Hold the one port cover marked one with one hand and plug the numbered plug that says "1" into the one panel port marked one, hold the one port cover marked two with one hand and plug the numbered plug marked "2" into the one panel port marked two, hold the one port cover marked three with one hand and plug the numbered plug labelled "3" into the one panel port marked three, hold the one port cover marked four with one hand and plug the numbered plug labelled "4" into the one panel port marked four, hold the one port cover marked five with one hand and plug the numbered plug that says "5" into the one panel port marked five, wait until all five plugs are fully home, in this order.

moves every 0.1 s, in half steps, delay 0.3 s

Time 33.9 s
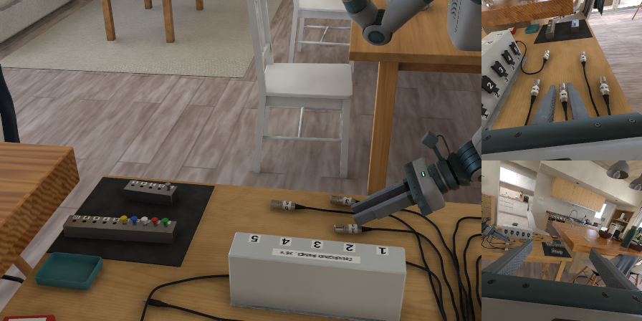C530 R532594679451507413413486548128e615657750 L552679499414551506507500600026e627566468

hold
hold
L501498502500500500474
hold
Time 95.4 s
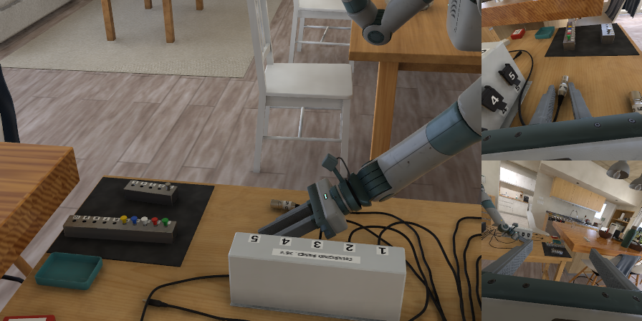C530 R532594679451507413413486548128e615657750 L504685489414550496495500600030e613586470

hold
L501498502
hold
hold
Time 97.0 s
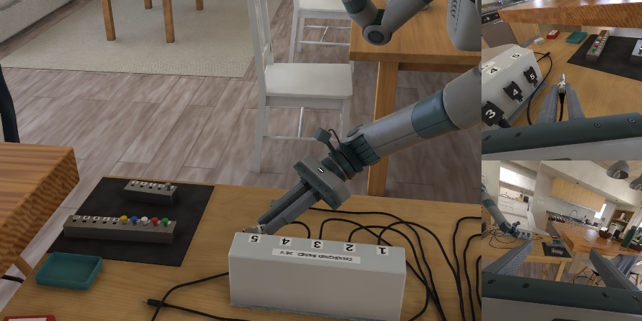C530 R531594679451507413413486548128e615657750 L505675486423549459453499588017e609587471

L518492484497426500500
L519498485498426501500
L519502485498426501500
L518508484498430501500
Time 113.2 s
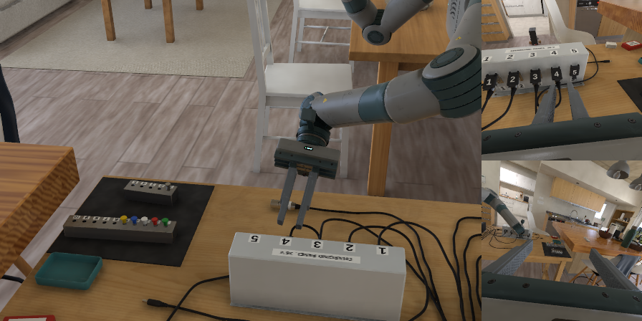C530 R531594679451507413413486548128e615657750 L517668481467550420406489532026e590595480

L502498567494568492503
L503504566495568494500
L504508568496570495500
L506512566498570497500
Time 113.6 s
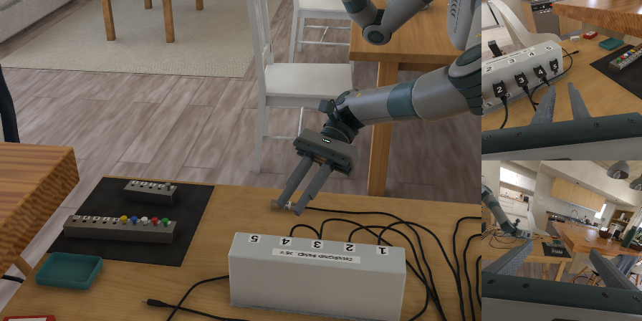C530 R532594679451507413413486548128e615657750 L517667492440549437426495567029e600591475

L508518565499570498500
L509524567500570500500
L510528565500570500500
L512530561500568500500
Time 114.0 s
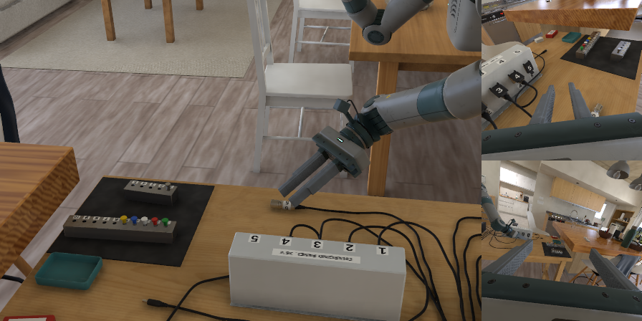C530 R532594679451507413413486548128e615657750 L517668504421550464459500591032e611586471

L513528556500564500500
L514524545500552500500
L512520531499538498500
L508512517
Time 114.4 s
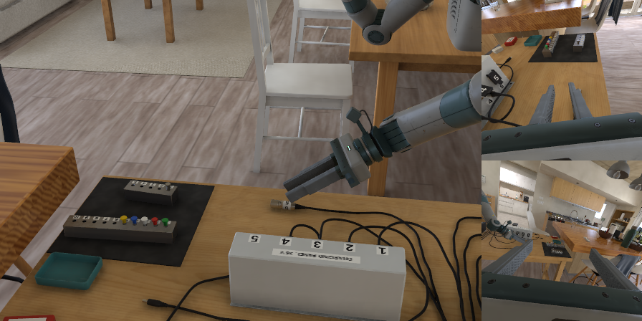C530 R532594679451507413413486548128e615657750 L518673516413550499499500600032e618582469

L503504508
L502498503502502499500
hold
hold
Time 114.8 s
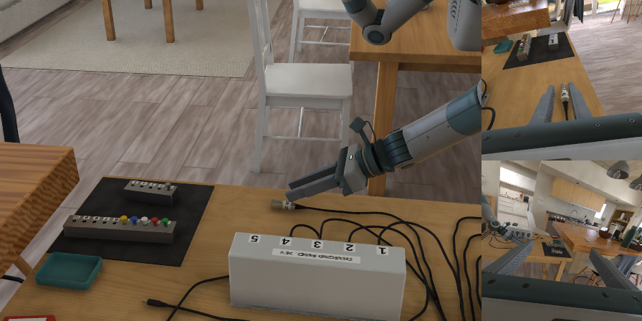C530 R531594679451507413413486548128e615657750 L520677522416550521524501597032e620581468

L497510502500500500495
L492522503
L491532505
L495532504
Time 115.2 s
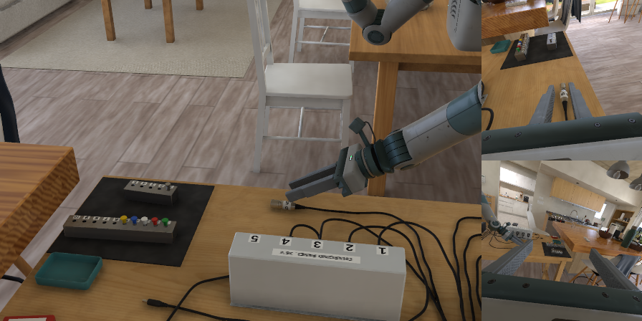C530 R532594679451507413413486548128e615657750 L520677522416550522525500597032e620581468

L500530503
L503526500
L504516502
L503506500
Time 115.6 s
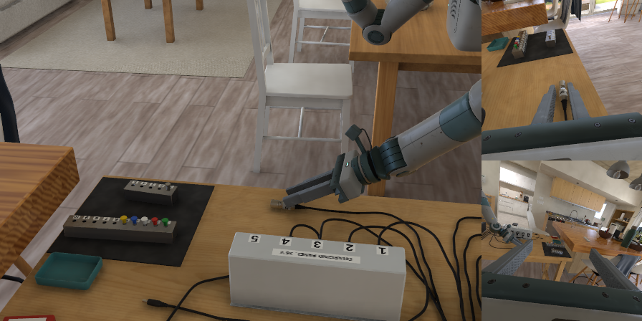C530 R531594679451507413413486548128e615657750 L519682522416550522526500597027e617584469

hold
L501498502500500500473
hold
hold
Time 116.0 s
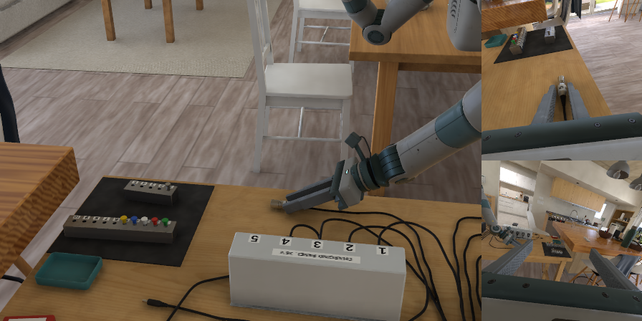C530 R531594679451507413413486548128e615657750 L519686522416550522525500597027e614586470

hold
hold
hold
hold
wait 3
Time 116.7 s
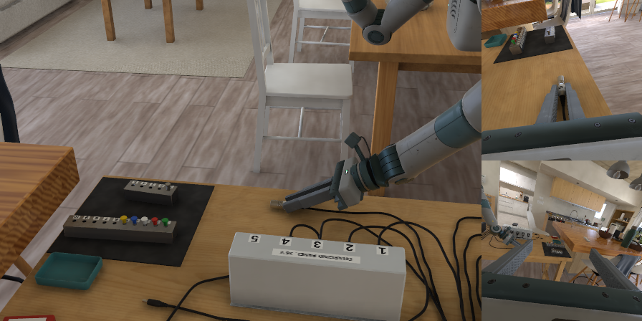C530 R532594679451507413413486548128e615657750 L519686523416550522525500597017e614586470

L502478499498498501500
L499460496500494503500
L489452483500480503500
L480456468500464503500
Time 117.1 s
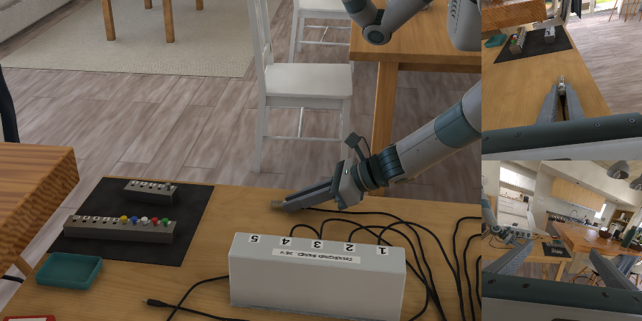C530 R531594679451507413413486548128e615657750 L519686523416550522525500597017e614586470

L470464452500448503500
L467472442500436503500
L466476437500428503500
L470478435498426501500e427538524
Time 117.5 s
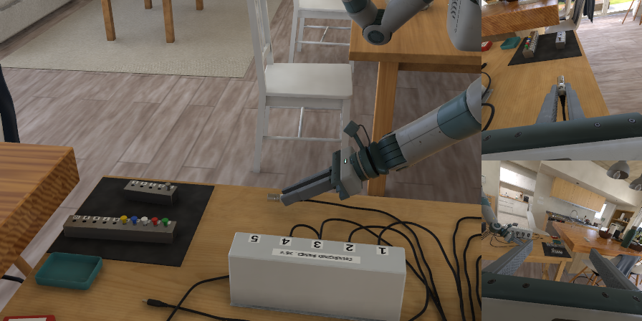C530 R532594679451507413413486548128e615657750 L516678519413549510511500599017e616584469

L471480437498426501500e417536530
L471480437498426501500
L474484437498426501500
L475488438498426501500
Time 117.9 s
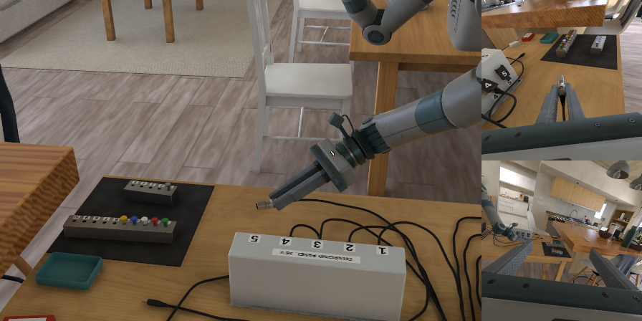C530 R531594679451507413413486548128e615657750 L510674507416548474470500595017e609589471

L476492440498426501500
L477496442498426501500
L479498443498426501500e407534562
L479500448498426501500e408530567
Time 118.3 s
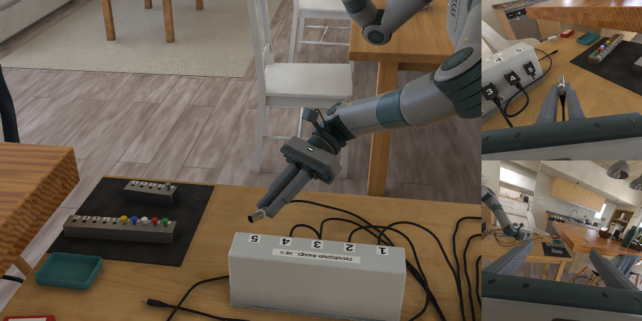C530 R531594679451507413413486548128e615657750 L505672496435548440432500573017e594594478

L480504452498428501500
L482510458498432501500
L487520467497440502500
L490528477496450501500
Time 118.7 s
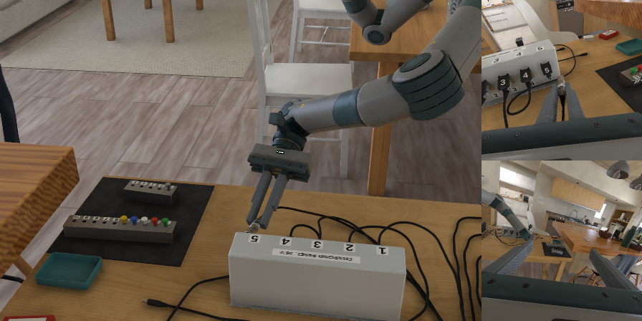C530 R531594679451507413413486548128e615657750 L500673486467547418407500537017e579600488

L496534488496460501500
L498534494496470501500
L500522497497482502500
L502508499497492502500
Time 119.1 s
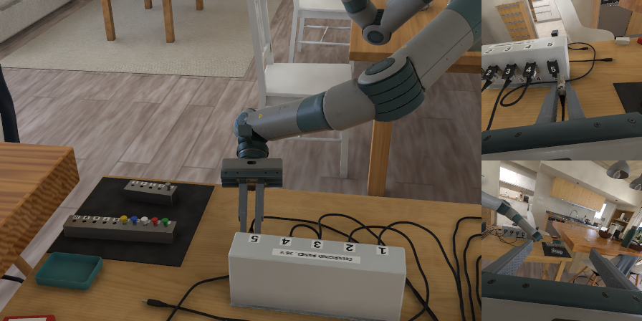C530 R531594679451507413413486548128e615657751 L498677480498546411400501502017e566606500

hold
hold
hold
L501502492
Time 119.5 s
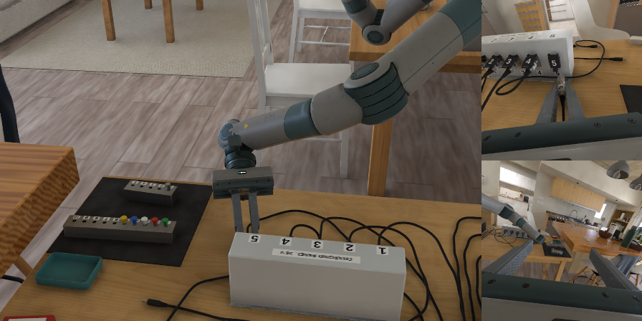C530 R531594679451507413413486548128e615657751 L497681479508544411400500491017e561611507

L502506480
L505506474500498500500
L504502476
L505498481
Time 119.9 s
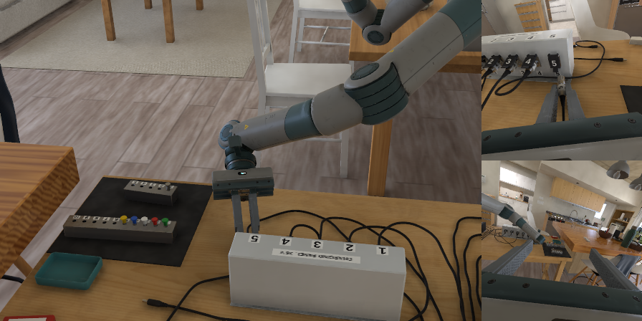C530 R532594679451507413413486548128e615657751 L497682478508544411400500491017e561611507

L503496485
L505494491
L505490496
L507488502500504500500
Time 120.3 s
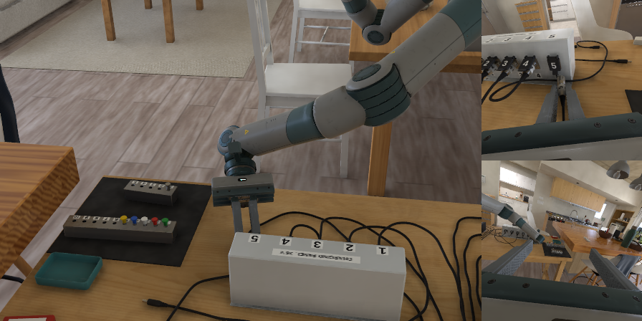C530 R531594679451507413413486548128e615657751 L498683474508544411400500491017e562612507

L509488508500506500500
L513490510500508500500
L513490510500510500500
L514486512500512500500
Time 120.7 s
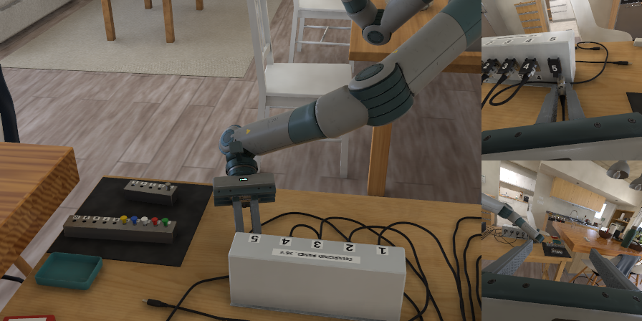C530 R531594679451507413413486548128e615657750 L498682473507544411400500492017e563611505

L511484514500514500500
L511480514500514500500
L510478513502516499500
L509472511503518500500
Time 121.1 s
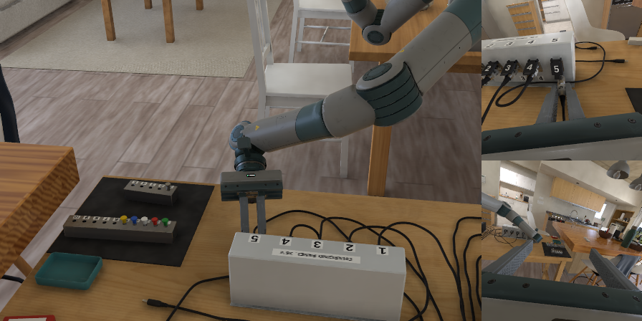C530 R531594679451507413413486548128e615657750 L500680475501545411400500499017e566609501

L509468508506518501500
L506466505507514499500
L504466502507510499500e516468478
L500472497506508498500e511472484
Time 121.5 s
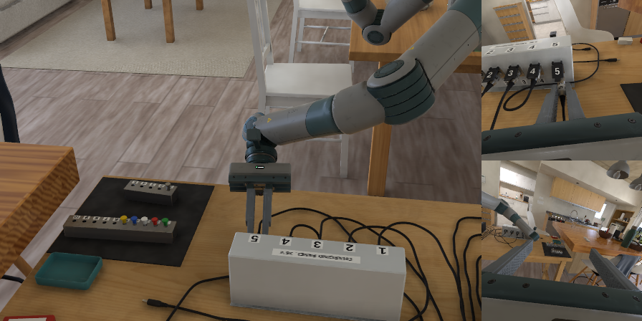C530 R531594679451507413413486548128e615657750 L501677477492546411400500509017e570606496

L499480493504506499500e509480488
L500492490e509496493
L499502486e502500499
L500516487e498510504
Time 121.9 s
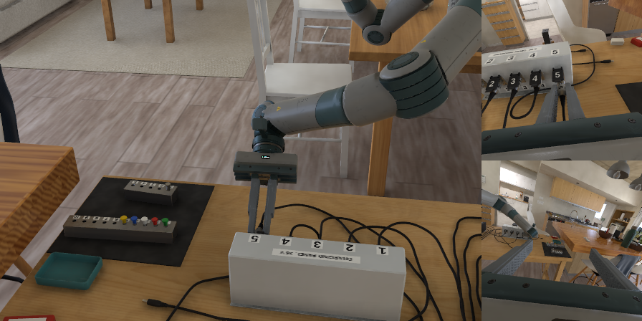C530 R532594679451507413413486548128e615657750 L502672477486550414401500516017e574601491

L498524491499500498500
L501526494498500494500
L499518493498500491500
L502504493499500488500
